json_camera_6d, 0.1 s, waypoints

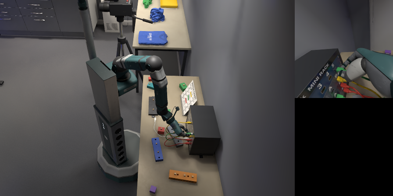R 276 242 1489, 82 39 42, -2 75 -66, 0, tips 16 36 123, 16 57 126, 7 45 62. Base. Camera 1423, 2 -69 -73
{"arm": {"position": [0.276, 0.242, 1.489], "rotation": [0.575, -0.536, -0.618, -0.015, 0.748, -0.663], "gripper": 0.000, "thumb": [0.016, 0.036, 0.123], "index": [0.016, 0.057, 0.126], "middle": [0.007, 0.045, 0.062]}, "base": [0.000, 0.000, 0.000]}

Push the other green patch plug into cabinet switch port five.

{"arm": {"position": [0.289, 0.240, 1.489], "rotation": [0.575, -0.537, -0.618, -0.018, 0.746, -0.665], "gripper": 0.000, "thumb": [0.021, 0.078, 0.099], "index": [0.026, 0.015, 0.096], "middle": [0.007, 0.045, 0.062]}, "base": [0.000, 0.000, 0.000]}
